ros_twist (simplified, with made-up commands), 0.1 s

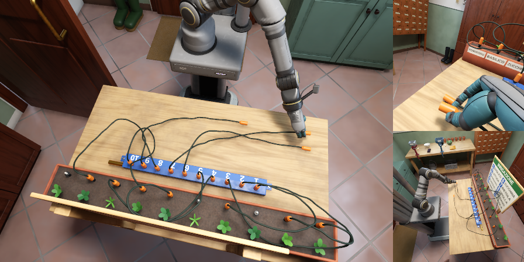R 360 456 50, -2 49 -87, 100 5 1, 3, tips 13 27 104, 14 49 106, 5 37 59. Base. Camera 797 183 892, -40 -13 -91, -21 98 -4

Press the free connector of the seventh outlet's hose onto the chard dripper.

twist: {linear: {x: 0.002, y: -0.230, z: 0.028}, angular: {x: -0.70, y: -0.04, z: -0.01}}
gripper: {position: 0.001}
thumb: {thumb_x: 0.005, thumb_y: 0.019, thumb_z: -0.010}
index: {index_x: 0.007, index_y: -0.023, index_z: -0.014}
middle: {middle_x: 0.000, middle_y: 0.000, middle_z: -0.014}
cmd_vel: {linear: {x: 0.000, y: 0.000}, angular: {z: 0.00}}
